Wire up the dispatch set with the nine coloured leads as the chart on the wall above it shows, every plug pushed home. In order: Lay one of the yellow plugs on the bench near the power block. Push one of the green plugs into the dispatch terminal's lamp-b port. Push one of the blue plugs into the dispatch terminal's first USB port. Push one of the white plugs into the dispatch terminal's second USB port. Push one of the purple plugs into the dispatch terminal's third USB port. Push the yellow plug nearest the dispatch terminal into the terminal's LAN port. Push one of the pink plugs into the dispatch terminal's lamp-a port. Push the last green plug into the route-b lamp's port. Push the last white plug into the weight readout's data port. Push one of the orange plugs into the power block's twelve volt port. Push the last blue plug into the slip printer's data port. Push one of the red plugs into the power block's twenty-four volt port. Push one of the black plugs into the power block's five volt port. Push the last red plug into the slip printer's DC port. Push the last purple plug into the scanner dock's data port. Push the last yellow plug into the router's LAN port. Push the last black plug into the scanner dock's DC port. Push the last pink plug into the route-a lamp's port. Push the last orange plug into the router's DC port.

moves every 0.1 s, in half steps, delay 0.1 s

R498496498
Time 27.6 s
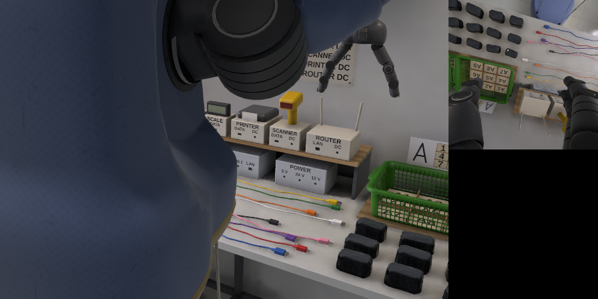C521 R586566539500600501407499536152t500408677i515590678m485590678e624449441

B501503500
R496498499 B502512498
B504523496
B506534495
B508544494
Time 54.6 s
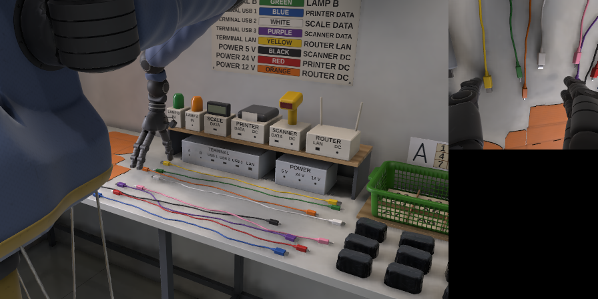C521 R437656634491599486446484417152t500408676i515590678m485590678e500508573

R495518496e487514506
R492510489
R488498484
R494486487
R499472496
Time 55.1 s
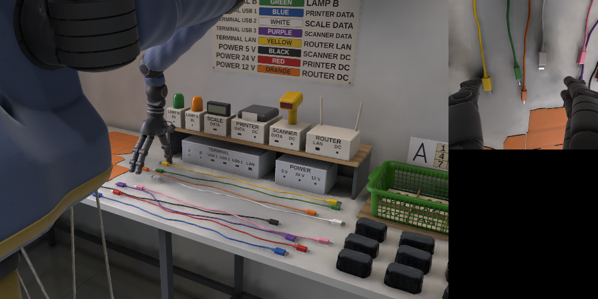C521 R436657632492599487446485417152t500407676i515590678m485590678e500508573

R504466492
R505466482
R502474482
R499484488
R499492491
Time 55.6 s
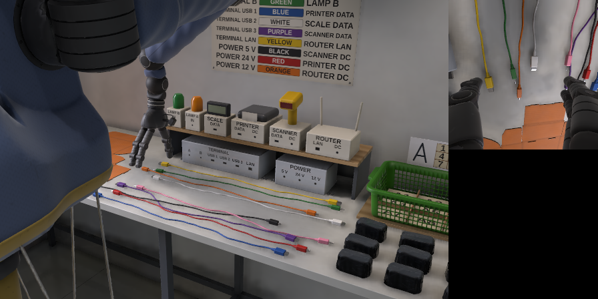C521 R437651629491599487446485417152t500408676i515590678m485590678e503503571

R499494496
hold
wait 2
R497496500502496499500t500509500i500492500m500492500
R497496500506490501500t500512500i500488500m500488500
R498494501510484503500t500511500i500489500m500489500
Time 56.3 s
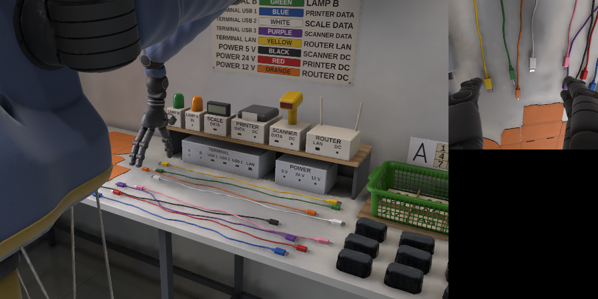C521 R437650629492599488448485416150t500413677i515585679m485585679e504502570

R501492502512480504500t500503502i500498501m500498501
R501492504514478502500t500498500i500499500m500499500
R500498507515476504500t500500499i500498499m500498499
R506510515513478505500t500502499i500498499m500498499e523520491
R514522524511484505500t500504500i500499500m500499500e529546492
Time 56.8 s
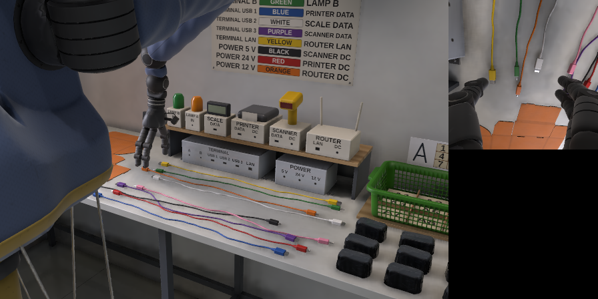C521 R438650630490599498466494406136t500419677i515577678m485577678e509501567

R514526524507490503500t500513502i500491502m500491502e518546497
R509520520t500502500i500498500m500498500e498530504
R502512510t500505501i500495501m500495501
Rt500494499i500505499m500505499
Rt500496499
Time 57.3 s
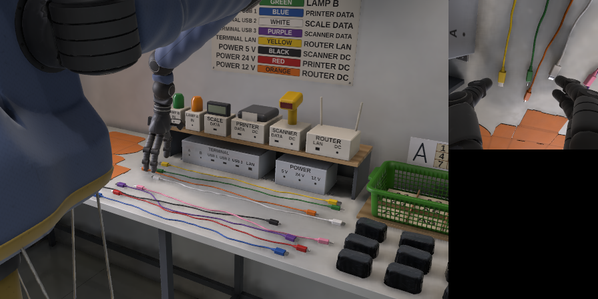C521 R441655636488599501472497404124t500426678i515572679m485572679e510507567

R498498497500500500500t500501499i500499499m500499499
R499498498t500512499i500490499m500490499
Rt500513499
Rt500510500i500489500m500489500
Rt500505500i500495500m500495500
